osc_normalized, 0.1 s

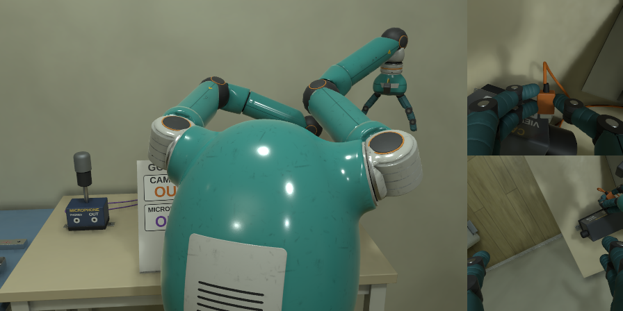R 529 -202 343, 0 0 -100, 0 100 0, 126, tips 0 -75 146, 12 74 147, -12 74 147. L 467 6 96, 0 0 -100, -68 73 0, 15, tips 0 17 144, 12 -14 146, -12 -14 146. Base. Camera -878 -247 687, 89 33 -31, 34 -94 -1

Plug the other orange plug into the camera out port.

[0.000, 0.000, 0.000, 0.000, 0.000, 0.000, -1.00, 0.000, 0.000, 0.000, 0.000, 0.000, 0.000, 0.000, 0.000, 0.000, 0.050, -0.079, -0.045, -0.004, -0.003, -0.114, 1.00, 0.000, -0.019, -0.013, 0.000, 0.013, -0.009, 0.000, 0.013, -0.009, 0.000, 0.000, 0.000]
